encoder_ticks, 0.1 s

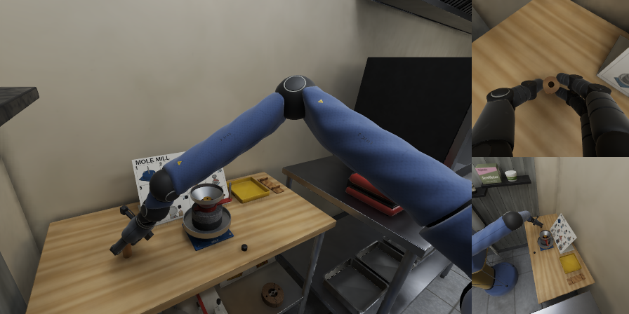R joints 115 -3 -125 96 -36 -14 -116, 839 292 66, 52 34 -79, 57 -82 2, 21, tips 0 -23 176, 15 20 178, -15 21 178. Torso joints 622. Base. Camera 146 287 666, 78 -49 -39, -51 -86 5
3355,2015,625,3138,1639,1891,725,21,0,-23,176,15,20,178,-15,21,178,622,0,0,2048

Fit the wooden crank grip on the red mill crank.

3362,2018,630,3140,1635,1897,726,6,0,-15,173,15,13,175,-15,13,175,623,0,0,2048
